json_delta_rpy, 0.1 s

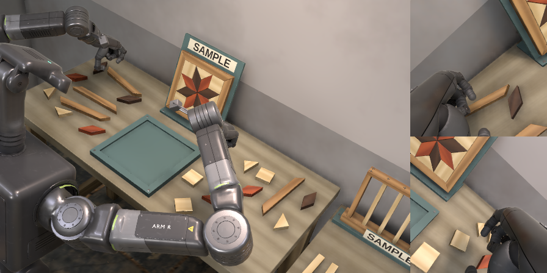R 510 -255 152, -1 2 -100, 100 8 0, 32, tips 16 15 114, 15 79 113, 6 44 74, -10 40 66, -21 39 59. L 585 248 145, -1 -2 -100, -100 7 1, 30, tips 16 -16 108, 16 -77 109, 6 -44 74, -10 -40 66, -22 -39 60. Base. Camera -311 -770 1074, 62 41 -67, 63 -77 10

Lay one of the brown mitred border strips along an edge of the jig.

{"right": {"position": {"x": 11.4, "y": -3.5, "z": -16.7}, "rotation": {"roll": 0.2, "pitch": 0.1, "yaw": 0.8}, "thumb": {"thumb_x": -0.1, "thumb_y": -3.8, "thumb_z": -1.7}, "index": {"index_x": -0.8, "index_y": 4.9, "index_z": 2.4}, "middle": {"middle_x": 0.0, "middle_y": -1.0, "middle_z": 1.1}, "ring": {"ring_x": 0.0, "ring_y": 1.0, "ring_z": 1.1}, "little": {"little_x": -0.1, "little_y": -1.0, "little_z": 0.2}}, "left": {"position": {"x": 12.8, "y": 6.0, "z": -15.9}, "rotation": {"roll": 0.0, "pitch": -0.1, "yaw": -0.9}, "grip": 0.24, "thumb": {"thumb_x": 0.1, "thumb_y": -1.7, "thumb_z": -0.4}, "index": {"index_x": 0.4, "index_y": 1.7, "index_z": -0.7}}}
